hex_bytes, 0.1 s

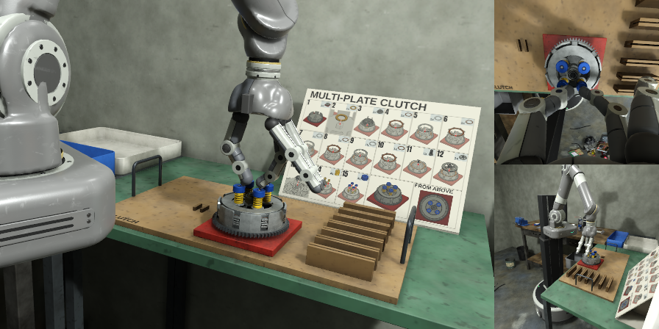R 31 225 785, 0 100 0, 91 0 -42, 7, tips 0 -16 176, 30 113 167, 0 14 178, -30 124 157. Camera 360, 2 25 97, 100 -7 0

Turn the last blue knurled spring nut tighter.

7FA82C8018018025D9F45800800800800800800800800800800800800
